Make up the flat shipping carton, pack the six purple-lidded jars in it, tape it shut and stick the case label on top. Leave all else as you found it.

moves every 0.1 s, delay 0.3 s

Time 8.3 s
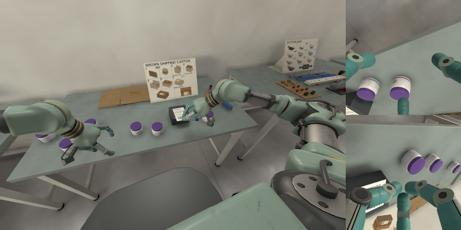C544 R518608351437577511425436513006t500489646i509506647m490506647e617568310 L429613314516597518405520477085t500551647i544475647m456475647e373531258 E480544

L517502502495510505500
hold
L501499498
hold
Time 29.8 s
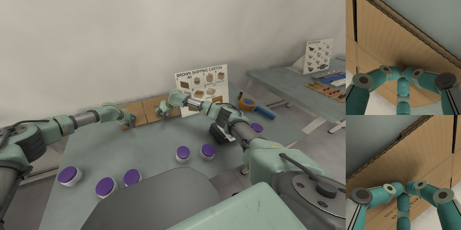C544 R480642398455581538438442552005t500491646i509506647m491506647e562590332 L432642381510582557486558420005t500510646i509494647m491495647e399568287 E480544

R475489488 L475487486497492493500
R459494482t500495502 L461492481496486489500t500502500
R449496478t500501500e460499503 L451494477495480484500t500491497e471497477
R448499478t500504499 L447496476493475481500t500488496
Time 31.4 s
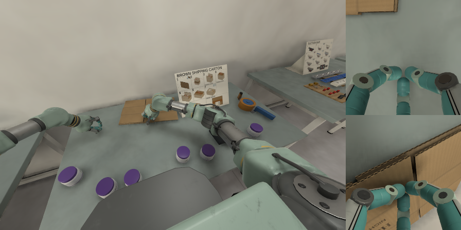C544 R458643389456582537437442552003t500494644i509506647m491506647e546591333 L387639360517587547566525429006t500511646i509494647m491495647e376566265 E480544

R501503499t500490505
Rt500489505
Rt500488505
hold
Rt500487506 L502499501
Rt500486506
hold
Rt500485506
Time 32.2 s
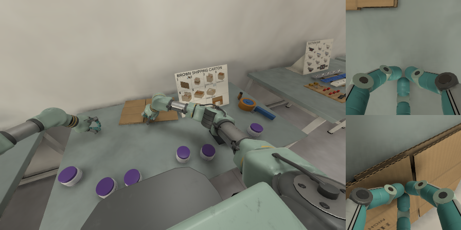C544 R458642389456582537437442552004t500492644i509506647m491506647e546591333 L386639360518587546567524429006t500511646i509494647m491495647e375567265 E480544

hold
Rt500484507
hold
R500505498t500483507
R497505497
R494506496t500483506
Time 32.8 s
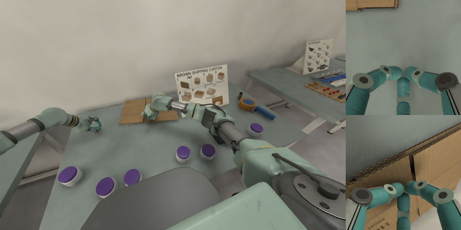C544 R458642389456581538438442552005t500491646i509506647m491506647e546590333 L387639361517587546567524429006t500511646i509494647m491495647e376567265 E480544

R491506494t500483506
R488506493
R486507492
R486507492t500483506
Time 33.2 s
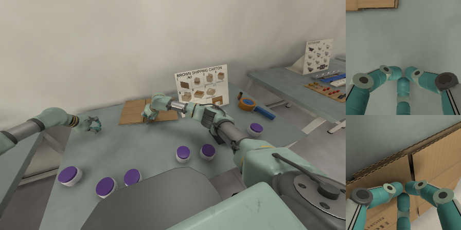C544 R458642389456581538438442552005t500490646i509506647m491506647e545590333 L387639361517587546567524429006t500511646i509494647m491495647e376567266 E480544

R485507492
R484507491t500483505
R483507491
R484507491t500484505
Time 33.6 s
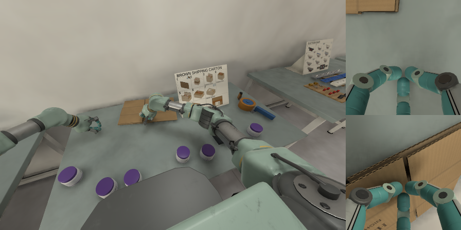C544 R454642388456582538438442552005t500490646i509506647m491506647e542590333 L387639361517587546567524429006t500511646i509494647m491495647e376567266 E480544

hold
Rt500485506
hold
hold
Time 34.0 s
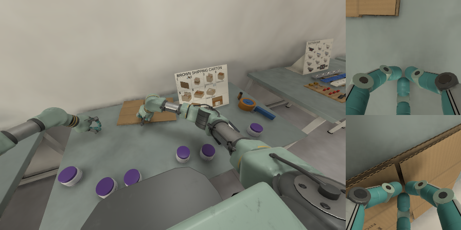C544 R450642386456582538438442552006t500489646i509506647m491506647e539590332 L387639361517587546567524429006t500511646i509494647m491495647e376567266 E480544

Rt500486506
hold
R498501497
R498490497t500486506
R505484497499499499500 L504498504500499500500
R518485497500497497500t500488505 L513497513500498501500
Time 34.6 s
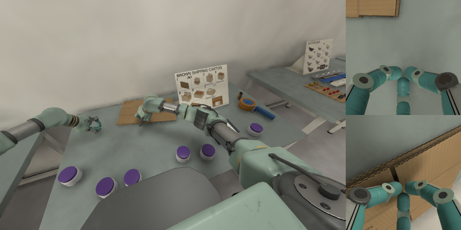C544 R448642386456582538437442552006t500489646i509506647m491506647e537590332 L387639361517587546567524429006t500511646i509494647m491495647e376567266 E480544

R536489499501495494500t500494502 L523495525499496501500e524496530
R551493501502492490500t500499500 L533494535498494502500
R561496502502488487500t500509497 L537495540498493502500
R565497502502485484500t500511496 L536498539498493501500
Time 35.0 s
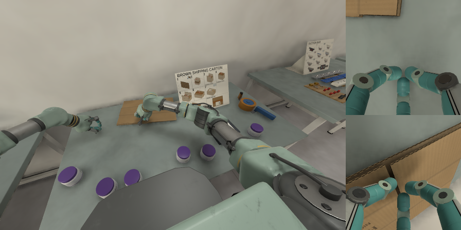C544 R451638385457583537436444552014t500478651i509506647m491506647e542588333 L389639362517587547567524430006t500511646i509494647m491495647e379566268 E480544

R567498502501483481500 L528500530499495501500
R567498501501481480500t500504498 L518500518
R568498501500481480500
R568498501500480480500
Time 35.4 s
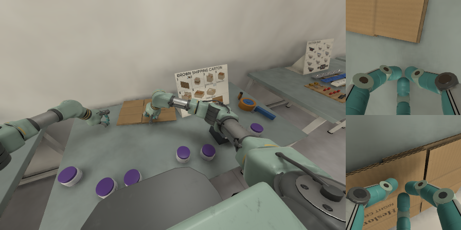C544 R465638385463586535425450544009t500485649i509506647m491506647e551586334 L397638372513588546571524434006t500511646i509494647m491495647e387565277 E480544

R568499501499481481500
R568499502498482482500
R565500502498484485500
R558502501498488489500e528491496
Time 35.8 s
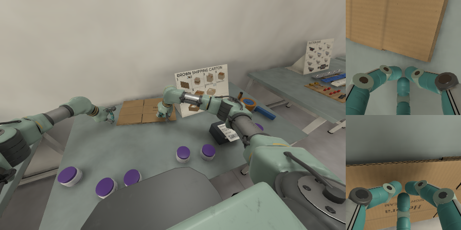C544 R489638386477593529408469524006t500489647i509506647m491506647e566580335 L401639377512588545572524435006t500511646i509494647m491495647e392566282 E480544

R545503500499492492500
R528502499
R513500499500498498500
hold
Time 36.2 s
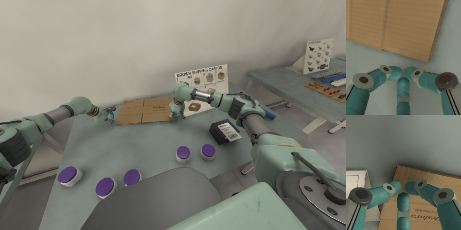C544 R508638386487596524402484509006t500489647i509506647m491506647e576577333 L401639377512588545572524435006t500511646i509494647m491495647e392566282 E480544

hold
hold
hold
hold
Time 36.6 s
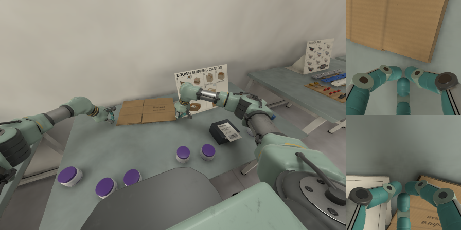C544 R513639387489597523401487506006t500489647i509506647m491506647e578577333 L401639377512588545572524435006t500511646i509494647m491495647e392566282 E480544

hold
L499498498
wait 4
R500504499 L501503497
R500508499 L501508497
R501513499 L501513496
R501514499 L501515497
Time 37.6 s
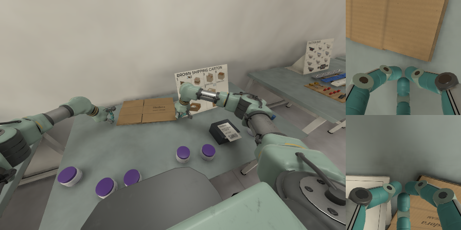C544 R513639387489597523401487507006t500489647i509506647m491506647e578577333 L401639377512588545572524435006t500511646i509494647m491495647e392566282 E480544

R501512499 L501512498
R499509499 L501509498
R497504499 L503505498
R494502498 L506501498
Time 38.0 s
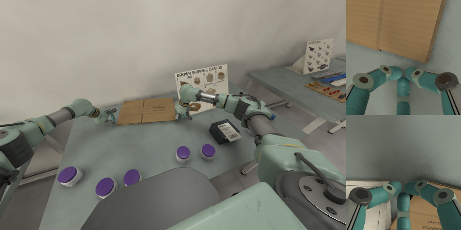C544 R514642387489597523401487507006t500489647i509506647m491506647e578578332 L401642377512588545572524435006t500511646i509494647m491495647e393568282 E480544

R492499498 L509499499
R491499497500499499500 L509499497500499500500
R490499492500498499500 L503499489500498500500t500501501
R488499486500497500500i500501500 L497498478500497500500
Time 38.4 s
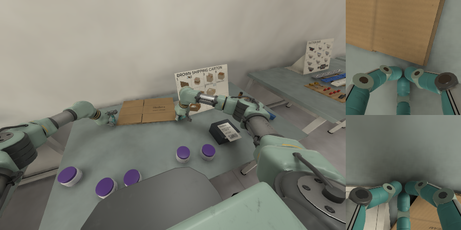C544 R513645387489597523401487507006t500489647i509506647m491506647e577580332 L401645377512588545572524435005t500510646i509494647m491495647e393570282 E480544

R487499479500496500500 L494498465500496499500t500503502m499500500e471485477
R489499475500495501500i502504502 L495499456500495499500t500504502
R494499473500494500500i503505502 L501499450500494499500
R501499472500493500500i504505502 L508499447500493499500t500504501
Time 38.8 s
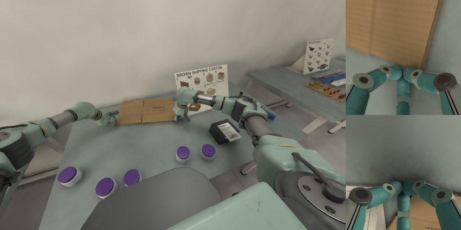C544 R510645385489597523401488505004t500489647i508502645m491506647e576580333 L403645375511588546573524436004t500508646i509494647m491495647e391569281 E480544

R508499472500493500500i504506503 L516499445500493500500t500505502
R514499472500493500500i504506503 L522499445500493500500
R517499471499493500500i505507503 L526500444500493500500t500505502
R519499470499492500500 L528499444500493499500
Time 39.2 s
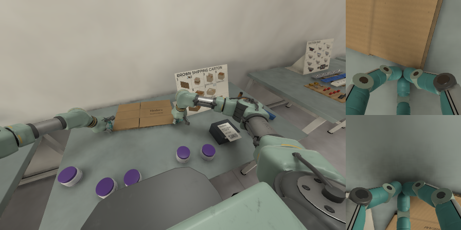C544 R509645377488597523401488499004t500489647i508503645m491506647e579580332 L402645360508588547578524442005t500509646i509494647m490495647e379561270 E480544

R520499468499493500500i505507503 L529499444500493499500e486502479
R519499467500493501500i505508503 L528499446500494499500t500505502e488504481
R518499467500494501500i506508503 L527499448500494500500t500505502e491504485
R517499466500495501500 L525499450500495500500t500506502
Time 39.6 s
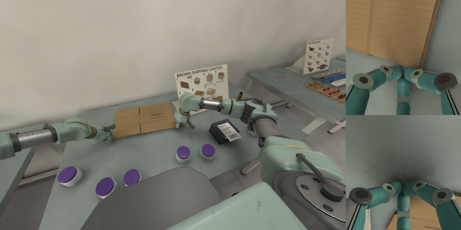C544 R513645370486597522401488492004t500489647i508503645m491506647e585580329 L408645345505588547581524447005t500510646i509494647m490494647e374559264 E480544

R515499466499495500500i506509504 L524499452500495500500
R514499467499496500500 L522499456
R512499468 L519499460500497500500
R511500470500498501500 L517499465
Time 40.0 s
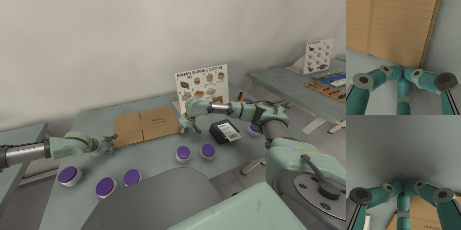C544 R519645360484597521402487485005t500489647i509504646m491506647e596579324 L416645327502588547585524453006t500510646i509494647m490495647e369561256 E480544

R509500473500498501500i505510504 L514499470500498500500e497516490
R507500476 L512499476t500506503e497515491
R505499483 L508500483e498513493
R503499490i506510504 L503500490t500507503
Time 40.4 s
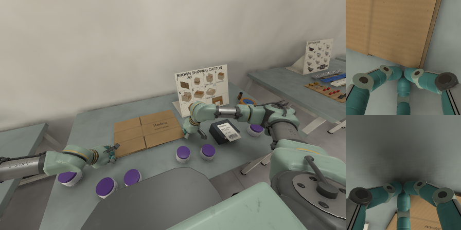C544 R523645352484597520402488482005t500489647i509504646m491506647e600579322 L421645316500588547586524455006t500510646i509494647m490495647e368563253 E480544

R505498496499500500500 L497499494
R507497500i507510504 L494498496
Ri508509503 L494498497
hold
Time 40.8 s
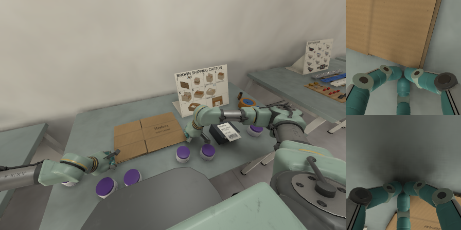C544 R526645347484597520403487481005t500489647i508505647m491506647e604579320 L423645310500588547587524456006t500511647i509494647m490495647e366567250 E480544

Ri503503501 L497499499t500502501
Ri501501500
Ri499499500 Lt500501500
Ri498497499 Lt500499500
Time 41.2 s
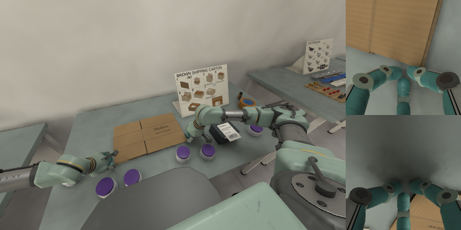C544 R527644347484597519403487481011t500489647i514513649m491506647e605578319 L422644309500588547587524456009t500515648i509494647m490495647e365566248 E480544

Ri497495498 Lt500498499
Ri497494498 L500500499500500500500t500498499
R501499500 L500499499t500498499
Ri498497499 Lt500498499
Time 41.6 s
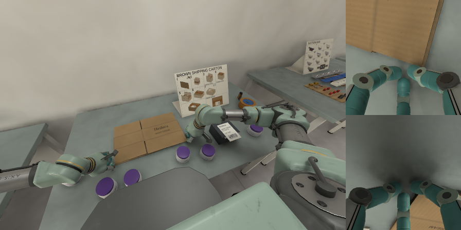C544 R527644347484597519403487481010t500489647i513510648m491506647e605578319 L422644309500588547587524456008t500514648i509494647m490495647e365566248 E480544

hold
hold
hold
R500488499 L500488500
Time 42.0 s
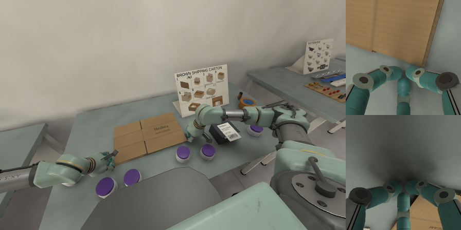C544 R527644347484597519403487481007t500489647i510506647m491506647e605578319 L422644309500588547587524456007t500512647i509494647m490495647e365566248 E480544

R499479501500500501500 L499479502500501500500
R498475511496497507500 L496477506500509501500
R496478523492495513500 L494484510499518502500
R496484534487491521500 L491491513500528504500
R495487540484489526500 L490495515500534505500
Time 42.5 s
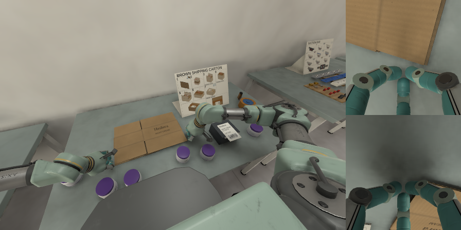C544 R527641348483597519403487481006t500489647i510506647m491506647e605577319 L421641310500588547586524456007t500512647i509494647m490495647e365565248 E480544

R496489543482488530500 L490496515502538505500e496482493
R496491543482488532500 L491496514503540505500e498480497
R495494542483489532500 L492496512505538504500
R494498540485490530500 L492496511506535504500
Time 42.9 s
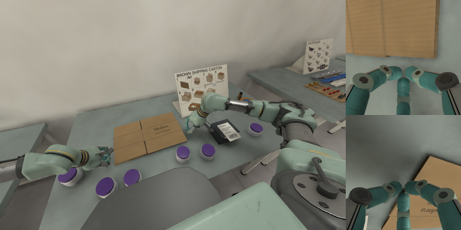C544 R525637357463593504409465476006t500489647i510505647m490506647e607575318 L419638314509589545570526434006t500512647i509494647m490495647e364560246 E480544

R492503536487491526500 L493497510506533503500
R489512527491494519500 L493497510507533503500
R486519518494496512500 L493497510509535503500e499505499
R489517509 L493497511511537503500e498520493
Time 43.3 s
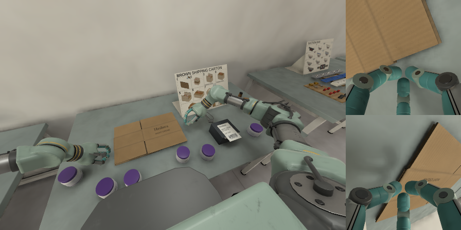C544 R523635369437575482428434476006t500489647i510505647m490506647e601580321 L417638317523587543539532414007t500512647i509494647m490495647e363554244 E480544

L493497511513539503500e498528493
L492498511514540503500
R499500499 L493498511515540502500
L493498512517540501500
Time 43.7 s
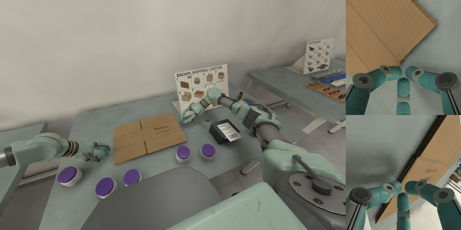C544 R520640375428564474439424478006t500489647i510505647m490506647e588586325 L415637321535585539505540409007t500512647i509494647m490495647e363554243 E480544

L493498513518540501500
L493499513520539500500
L493499514521538500500
L493500516523537499500
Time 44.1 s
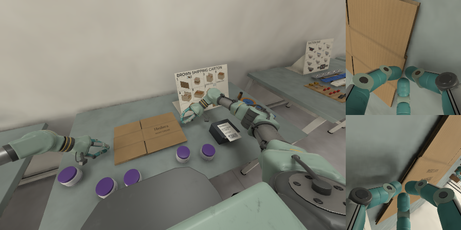C544 R519640375428564474439424478006t500489647i510505647m490506647e587587326 L413636325549580534468553421007t500512647i509494647m490495647e363562242 E480544

L492501518523535499500
L495507520519528498500
L497512521513519499500
L500512516508510499500
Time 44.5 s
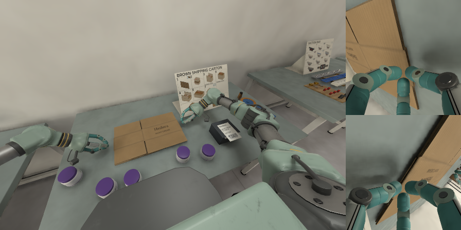C544 R519640375428565474439424478006t500489647i510505647m490506647e587587326 L411636329562573528443567453007t500512647i509494647m490495647e365571244 E480544

hold
hold
hold
hold
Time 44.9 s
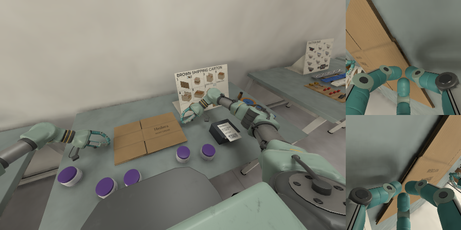C544 R519640375428565474439424478006t500489647i510505647m490506647e587587326 L410640335569568525436573476007t500512647i509494647m490495647e370579252 E480544

hold
L500499499
hold
L500499499
L499499500
hold
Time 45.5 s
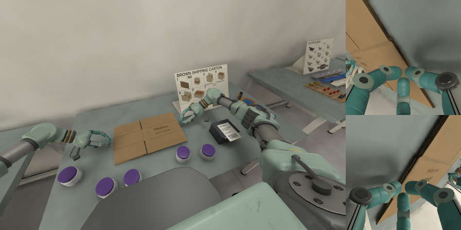C544 R519640375428565474439424478006t500489647i510505647m490506647e587587326 L410640336569568525436573477007t500512647i509494647m490495647e371580252 E480544

hold
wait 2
R498503497500500501500 L504505499
R495507496 L507511499
R492509495 L510512500
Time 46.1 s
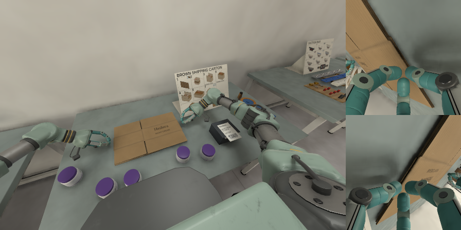C544 R519640375428565474439424478006t500489647i510505647m490506647e587587326 L410640336569568525436573477007t500512647i509494647m490495647e371580253 E480544

R489507495 L511508501
R489504495 L510503502
R490502494 L510500502
R492501495 L508500501
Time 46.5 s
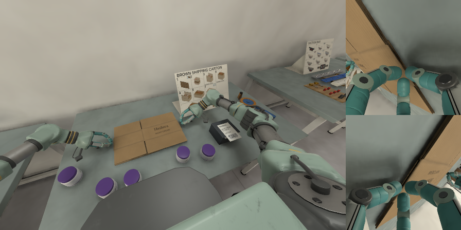C544 R518642374428564474440423478006t500489647i510505647m490506647e587588326 L412643336569568525436573477007t500512647i509494647m490495647e372581253 E480544

R492499495 L507500501
R491496496
R490492495
R489485495i500502501
